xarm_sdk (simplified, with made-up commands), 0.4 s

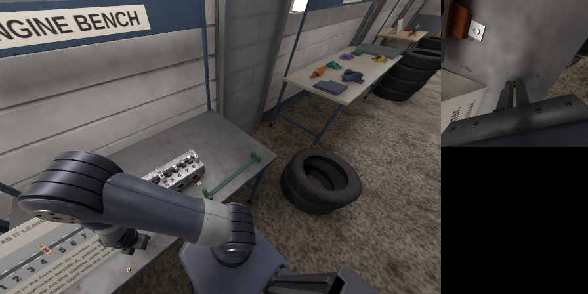R 308 288 14, 0 -1 -100, -75 -67 0, 9. Base. Head -40 48. Camera 1 104 778, 51 -43 -74, -65 -76 0
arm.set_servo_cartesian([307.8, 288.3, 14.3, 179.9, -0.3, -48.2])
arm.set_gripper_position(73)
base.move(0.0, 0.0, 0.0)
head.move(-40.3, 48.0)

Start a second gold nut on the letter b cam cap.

arm.set_servo_cartesian([309.8, 286.5, 39.0, 179.7, 0.2, -46.7])
arm.set_gripper_position(1)
head.move(-40.2, 48.0)
